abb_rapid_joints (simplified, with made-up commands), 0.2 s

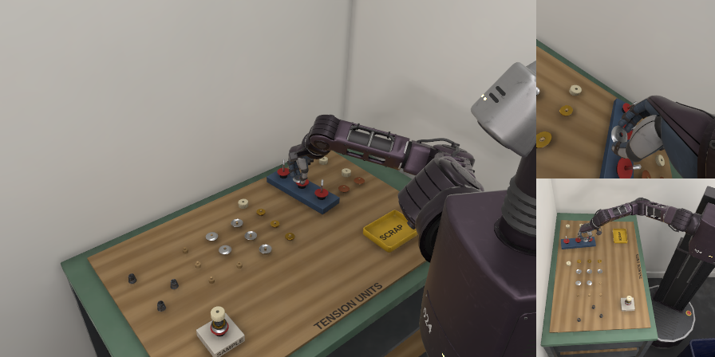R joints -52 48 64 103 39 -73 49, 193 -635 112, 1 0 -100, 30 -96 0, 22, tips 13 22 104, 20 56 105, 5 56 105, -8 36 47, -18 35 43. Torso joints 730. Base. Camera 377 370 837, -8 -81 -58, -99 12 -2
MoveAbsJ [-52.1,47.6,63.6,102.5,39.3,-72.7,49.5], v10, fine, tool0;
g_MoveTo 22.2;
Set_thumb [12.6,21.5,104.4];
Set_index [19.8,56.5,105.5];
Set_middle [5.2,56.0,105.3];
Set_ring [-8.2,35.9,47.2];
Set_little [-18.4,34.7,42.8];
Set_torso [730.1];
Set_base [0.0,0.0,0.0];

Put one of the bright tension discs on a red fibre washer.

MoveAbsJ [-55.3,43.2,68.3,103.3,38.8,-73.9,49.9], v300, fine, tool0;
g_MoveTo 7.5;
Set_thumb [14.3,35.4,100.5];
Set_index [18.7,48.9,103.5];
Set_middle [5.1,49.2,103.1];
Set_ring [-8.3,35.4,46.8];
Set_little [-17.9,34.0,43.2];
Set_base [-0.1,-0.1,0.0];
